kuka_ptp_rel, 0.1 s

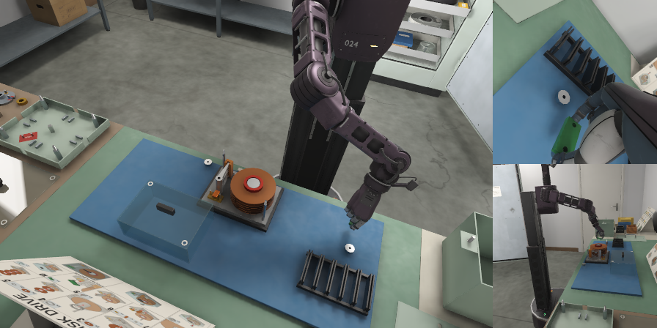R joints 74 0 -116 75 52 -77 112, 490 44 71, -17 -7 -98, 91 -39 -13, 27, tips 12 10 105, 13 62 105, 5 38 53, -8 35 47, -18 35 43. Torso joints 828. Base. Camera 995 -226 799, -67 -6 -74, -14 99 5

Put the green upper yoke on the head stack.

PTP_REL {A1 0.98, A2 2.34, A3 0.68, A4 -0.59, A5 5.10, A6 1.34, A7 -9.42}
GRIP(11.6)
